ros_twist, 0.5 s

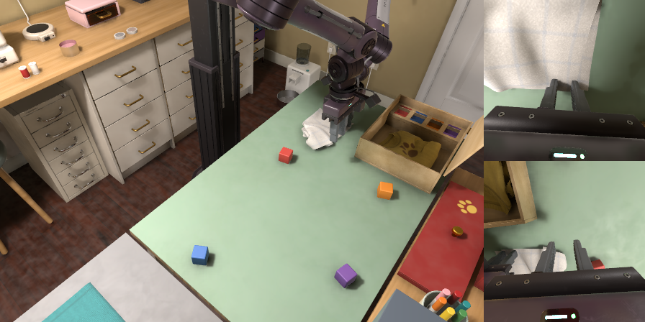R 444 -106 111, 11 -1 -99, -7 -100 0, 30. L 407 60 15, 7 -1 -100, 7 100 0, 22. Base. Camera 688 -844 759, -44 54 -72, 79 62 -1

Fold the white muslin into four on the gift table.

right_twist: {linear: {x: 0.000, y: 0.000, z: 0.000}, angular: {x: 0.00, y: 0.00, z: 0.00}}
right_gripper: {position: 0.030}
left_twist: {linear: {x: -0.001, y: 0.001, z: 0.000}, angular: {x: -0.01, y: 0.01, z: 0.02}}
left_gripper: {position: 0.010}
cmd_vel: {linear: {x: 0.000, y: 0.000}, angular: {z: 0.000}}
